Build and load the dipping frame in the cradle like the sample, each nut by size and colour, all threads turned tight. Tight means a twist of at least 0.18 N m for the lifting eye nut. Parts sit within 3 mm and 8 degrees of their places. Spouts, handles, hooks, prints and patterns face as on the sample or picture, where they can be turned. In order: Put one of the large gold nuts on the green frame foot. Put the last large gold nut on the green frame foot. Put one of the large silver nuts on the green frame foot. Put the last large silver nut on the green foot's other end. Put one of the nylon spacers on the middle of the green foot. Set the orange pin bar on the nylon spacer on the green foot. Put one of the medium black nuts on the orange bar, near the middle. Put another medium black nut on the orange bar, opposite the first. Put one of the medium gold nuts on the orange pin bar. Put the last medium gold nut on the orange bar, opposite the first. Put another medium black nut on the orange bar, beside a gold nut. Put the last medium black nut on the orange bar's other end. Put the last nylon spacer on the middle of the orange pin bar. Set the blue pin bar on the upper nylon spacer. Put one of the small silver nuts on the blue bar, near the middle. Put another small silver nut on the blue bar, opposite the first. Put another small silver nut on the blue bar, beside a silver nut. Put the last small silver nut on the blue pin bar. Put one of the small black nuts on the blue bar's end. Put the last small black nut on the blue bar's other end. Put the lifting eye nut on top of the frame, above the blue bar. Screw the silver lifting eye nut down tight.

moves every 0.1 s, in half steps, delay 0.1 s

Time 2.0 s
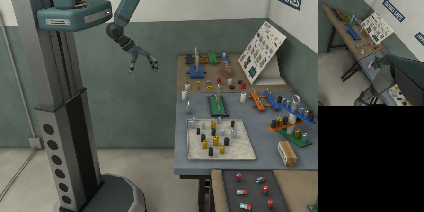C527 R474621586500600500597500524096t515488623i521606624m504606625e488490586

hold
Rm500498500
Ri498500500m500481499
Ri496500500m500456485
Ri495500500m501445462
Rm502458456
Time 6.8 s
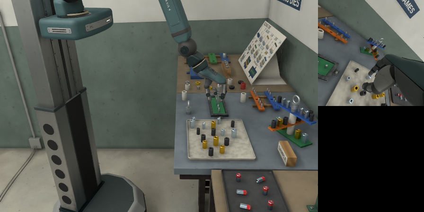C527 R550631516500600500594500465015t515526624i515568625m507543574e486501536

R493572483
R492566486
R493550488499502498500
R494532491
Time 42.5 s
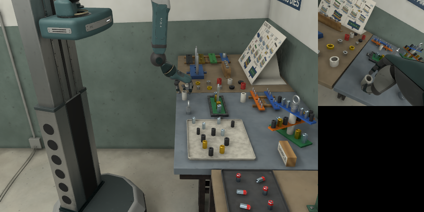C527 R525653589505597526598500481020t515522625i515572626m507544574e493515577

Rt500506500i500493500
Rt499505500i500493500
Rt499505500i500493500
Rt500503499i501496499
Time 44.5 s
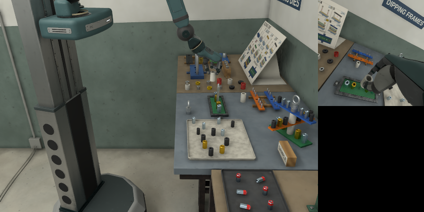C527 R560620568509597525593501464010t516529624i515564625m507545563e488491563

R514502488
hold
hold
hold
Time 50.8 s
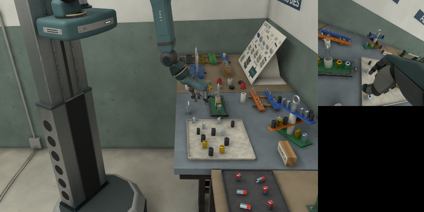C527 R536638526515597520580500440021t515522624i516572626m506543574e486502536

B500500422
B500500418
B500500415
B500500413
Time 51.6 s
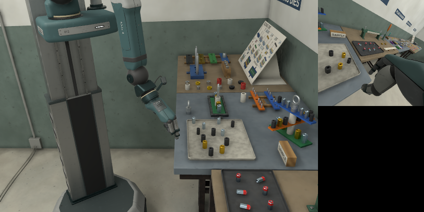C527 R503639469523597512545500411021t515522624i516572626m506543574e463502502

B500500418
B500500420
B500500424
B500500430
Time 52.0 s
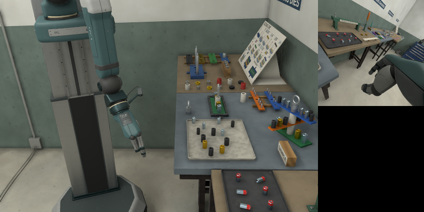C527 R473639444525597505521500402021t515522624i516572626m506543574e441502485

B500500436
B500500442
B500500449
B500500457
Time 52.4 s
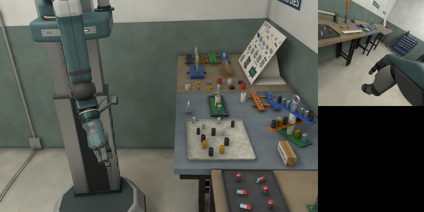C527 R450639433526597501504500400021t515522624i516572626m506543574e425502478

B500500465
R501500502 B500500473
B500500482
B500500491
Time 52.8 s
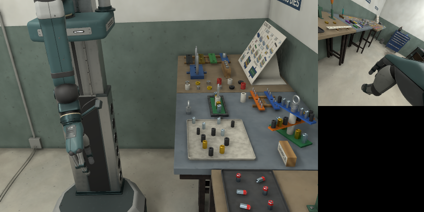C527 R439639429526597499496500400021t515522624i516572626m506543574e418502476

R502498499 B501500499
B505500508
B511500518
B517500527
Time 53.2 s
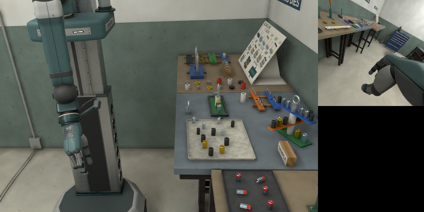C527 R441638428526597499497500400021t515522624i516572626m506543574e419502474

R501502497 B523501535
B528501543
R503500501 B532501550
B536502557
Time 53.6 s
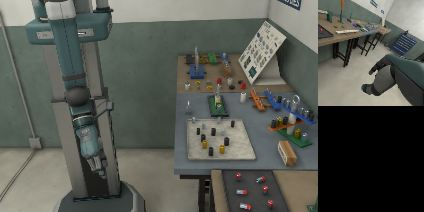C527 R458638423526597502509500400021t515522624i516572626m506543574e430502467

B541502565
B545503570
R502502499 B549503574
B551504579
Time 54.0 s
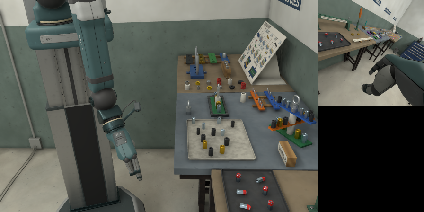C527 R487638421525597507528500404021t515522624i516572626m506543574e451502458

B553504581
B554504584
B556505585
B557505587
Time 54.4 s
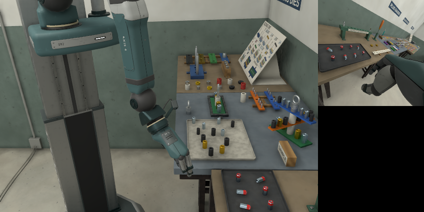C527 R522638425522597513550500414021t515522624i516572626m506543574e479502453

B557505586
B556505584
B554505584
B552504580
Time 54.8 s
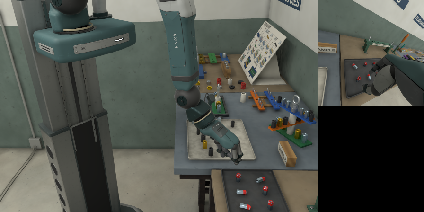C527 R556639438518597518570500429021t515522624i516572626m506543574e507502454

B550504576
B548504572
B544504568
B540503560
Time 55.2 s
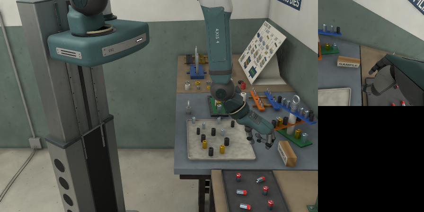C527 R580639453514597522583500444021t515522624i516572626m506543574e526502459

R498498501 B536503553
B531502546
B526502540
B521502531
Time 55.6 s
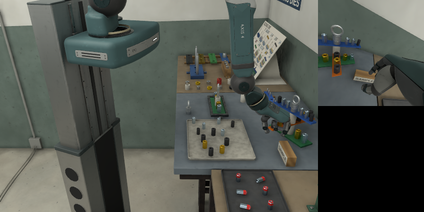C527 R598639470511597524591500458021t515522624i516572626m506543574e546502468

R498500501 B516501523
R499500498 B510501514
R499500496
hold
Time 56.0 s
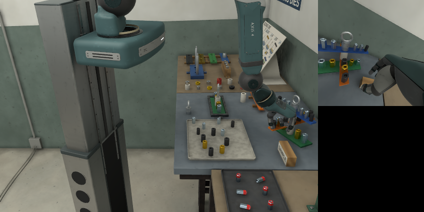C527 R603639474510597524592500462021t515522624i516572626m506543574e551502471

hold
hold
hold
hold
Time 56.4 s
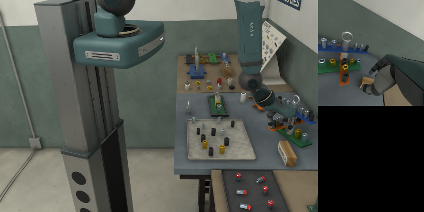C527 R602639475510597524593500462021t515522624i516572626m506543574e551502471

hold
hold
hold
hold
R481492523500496500500t500499500 B500500500
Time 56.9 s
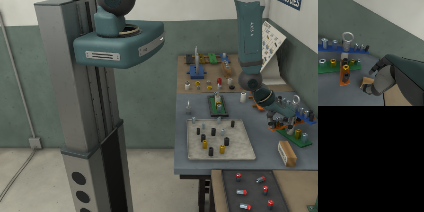C527 R602639475510597524593500462021t515522624i516572626m506543574e551502471

R462482550502492499500
R453478577504486499500
R459482596504484499500
R475492609504482499500
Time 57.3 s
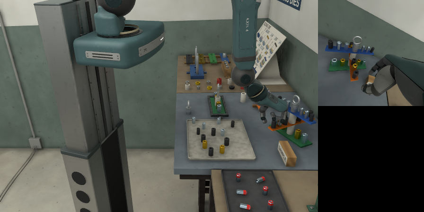C527 R595635486509596526595500469021t515521624i516572626m506543574e549498480

R490498614506480498500
R502504618506480500500
R508506617506482500500
R510506617506482500500
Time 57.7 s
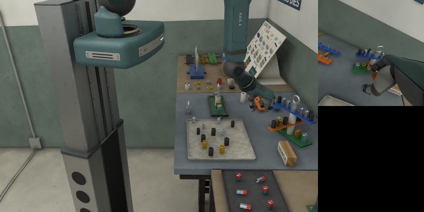C527 R593635509506595530598500482021t515521624i516572626m506543574e548499494

R512506616506484500500
R512506616506484500500
R512508616506484500500
R512510616506486500500
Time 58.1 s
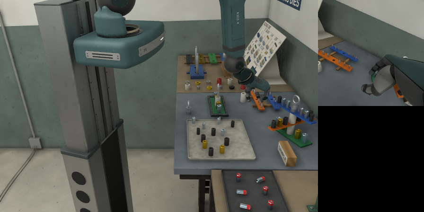C527 R595636529503594534600500492021t515521624i516572626m506543574e546502504

R514512615506488500500
R521518610506490500500
R529528605506490500500
R541544591506494500500
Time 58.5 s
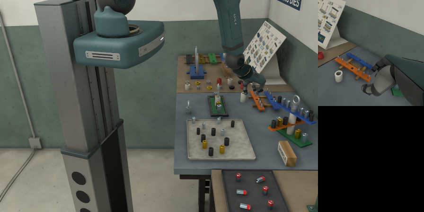C527 R599640555499592538600501502021t515521624i516572626m506543574e542512517

R552556576
R549554553504500499500
R540544536504500499500
R527528519
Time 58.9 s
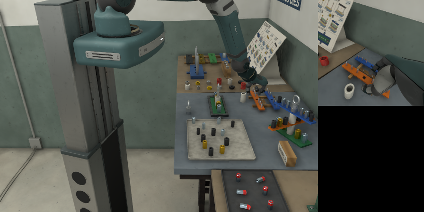C527 R609650570498591540600501505021t515521624i516572626m506543574e540531520

R518516508
R509508501
hold
hold
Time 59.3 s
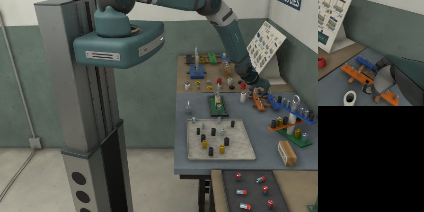C527 R612653572498591541600500504021t515521624i516572626m506543574e540535519

hold
hold
R502512499
R502526499
R502528499
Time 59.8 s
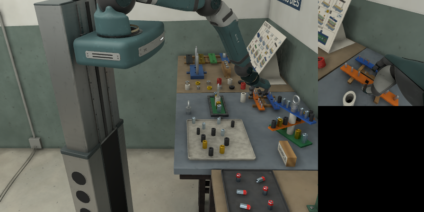C527 R612655572498591541600500504021t515521624i516572626m506543574e540538519

R502520499
hold
R499504498
hold
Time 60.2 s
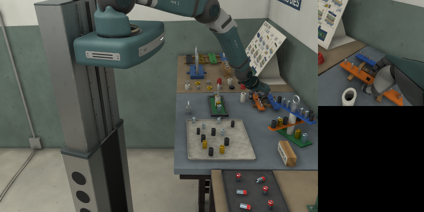C527 R612659572498591541600500504021t515521624i516572626m506543574e539542519

hold
Rt500505500i500494499
hold
hold
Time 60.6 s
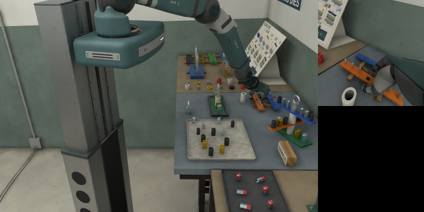C527 R612659572498591541600500504016t515524624i516568625m506543574e539542519

Rt500504500i500496500
hold
Rt500503500i500502500
Rt500501500i500498500
Rt500508498i501491498m500500498
Rt501515496i502484496m500500497
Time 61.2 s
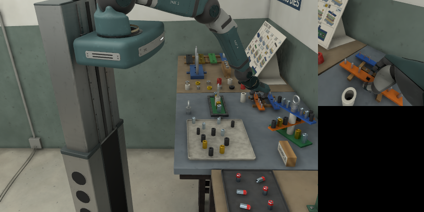C527 R612659572498591541600500504012t516527624i516567625m506543574e539542519

Rt501517495i502483495m500500497
R498496501t501518495i502482495m500500497
R497482499m500500497
R492466497m500500497
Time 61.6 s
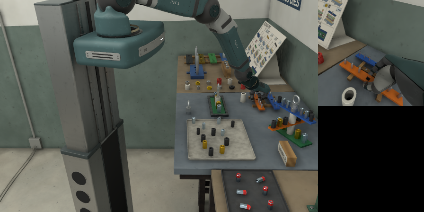C527 R612658572498591541600500504010t515529624i515565625m506543570e539540519

R477450490i503483494m500500497
R456442481
R438438475t503517495m500500497
R428438471500498500500
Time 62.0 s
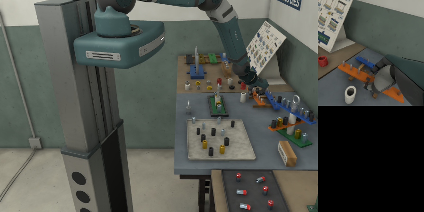C527 R606649569498591541600500504010t514529624i516564625m506543567e541523520

R421438469
R418438466500498500500m500501498
R415442465500496500500
R412448464
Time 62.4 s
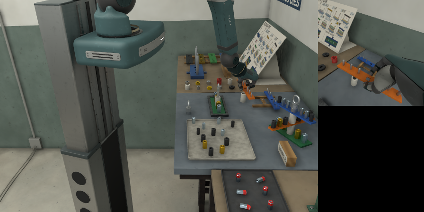C527 R592638563498591542600499506010t514529624i516564625m506544564e539509520

R408458464499496503500
R406470464499496503500
R419484470
R436494476500496500500t504518494m500501499
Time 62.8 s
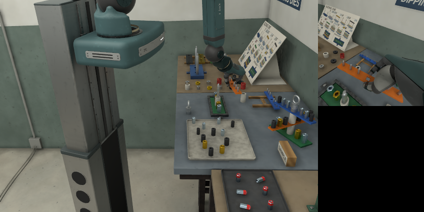C527 R574629555497591541600500508010t514529624i516564625m506544563e535496520

R458500487
R475500493
R488500498
R496498500
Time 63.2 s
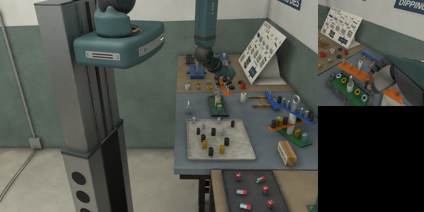C527 R565629551496591541600500510011t516529624i516565625m506545562e534494521

hold
hold
R505498502489490500500
R511498506480480497500
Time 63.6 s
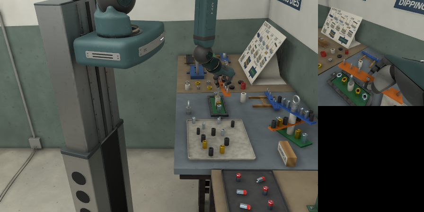C527 R564629551496591541599500510011t516529624i516565625m506545562e534494521

R514498507474472495500
R512500508476472494500
R514498509476470494500
R512498508477470492500
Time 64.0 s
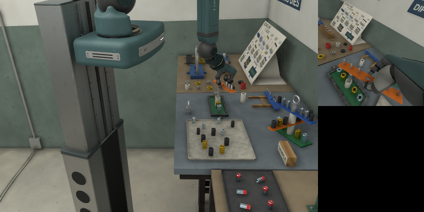C527 R567629552493597523596500529011t516529624i516565625m506545562e533492521

R513498510479470491500
R510500509481470490500
R511500511481470490500
R511500511482470488500
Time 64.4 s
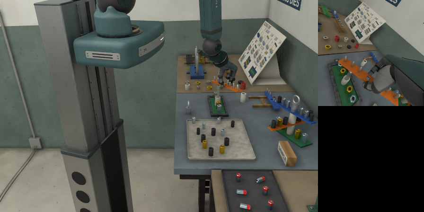C527 R570629554496600507587500549011t516529624i516565625m506545562e532491522

R511500511482470488500
R508500510482470488500
R507500512484470487500
R505500513485470484500
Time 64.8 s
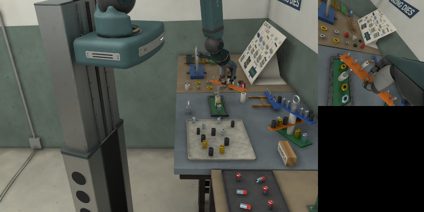C527 R572630556505600494575500567011t517529624i516565625m506545562e532492523

R505500513487468484500
R505500513486470482500
R505502513486470482500
R503502512488470481500
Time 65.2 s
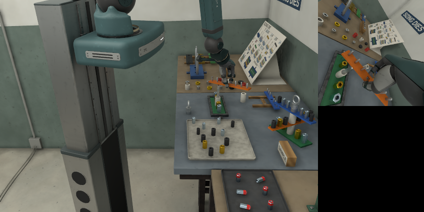C527 R574630558519597487558500581011t517529624i516565625m506545562e531494525

R501502513487470479500t501517495
R501502513489472478500
R500502511491472478500
R498502512490474476500
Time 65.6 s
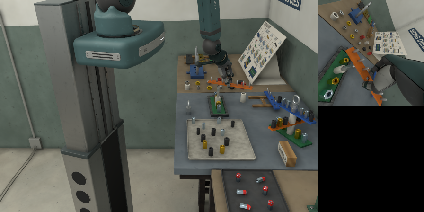C527 R575631561535592484540500592011t517529624i516564625m506545562e530496527

R497504510492474475500
R497504510491474473500
R497504510493476473500
R495504509494476470500
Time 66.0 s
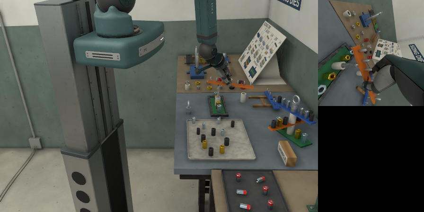C527 R576631563554583487522500597011t517529624i516564625m506545562e530500529

R494506507496478469500
R496506506496480469500
R498504505498484475500
R497502503500490483500
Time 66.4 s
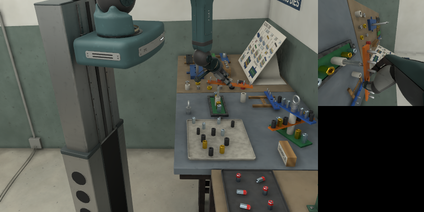C527 R575632565570571494509500600011t517529624i516564625m506545562e530505531

R499492503500500500500
R498482501502508516500
R490476502503512525500
R475480502503510525500
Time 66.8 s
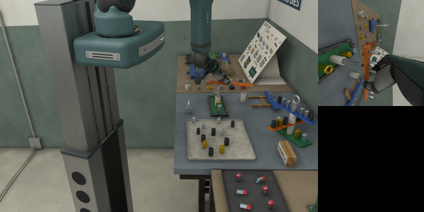C527 R575631565570571494509499600011t517529624i516564625m506545562e529502531

R453488502500502517500
R440496500499496507500
R447500502501492502500
R464500502
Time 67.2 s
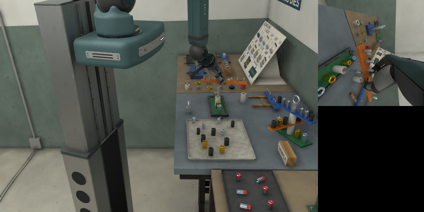C527 R565629566563578494509500600011t517529624i516564625m506545562e525498533

R483500500500498500500
Rt499517495
hold
R498498501500500500500
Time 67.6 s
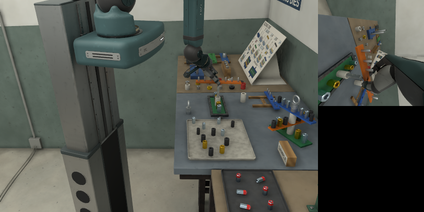C527 R562629566563578495508500600011t517529624i516564625m506545562e525498534

hold
hold
hold
R501502497499498498500
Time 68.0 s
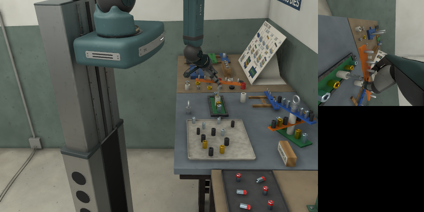C527 R562629566563578495508500600011t516529624i516564625m506545562e525498534

R503506497499498496500
R501512497
R499516498
R500518500
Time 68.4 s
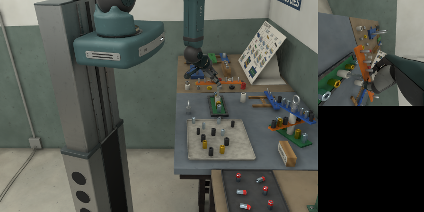C527 R562631566564577495507501600011t516529624i516564625m506545562e525501535

R500518500501500497500
R497520499500498496500
R497522499500496494500
R497532499500496494500
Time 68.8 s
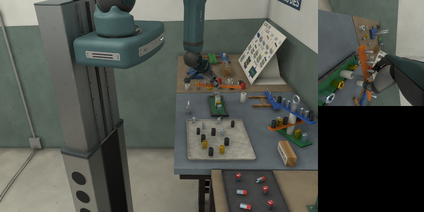C527 R562636566565576496506500600011t516529624i516564625m506545562e526506536

R499540498
R499546498
R500544500
R498534501
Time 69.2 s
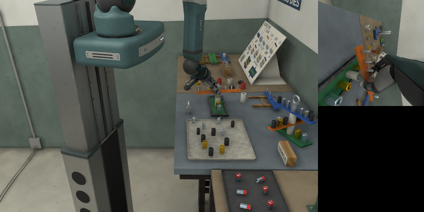C527 R562644566567574497504500600011t516529624i516564625m506545562e527515537

R497520499
R497508499
hold
hold
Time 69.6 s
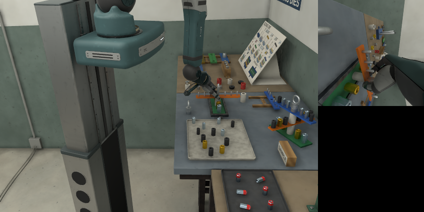C527 R562648566567574497504500600011t516529624i516564625m506545562e527518537

R500498500
Rt501513497i501487496
Rt500504499i500495499
Rt500499500i500501500
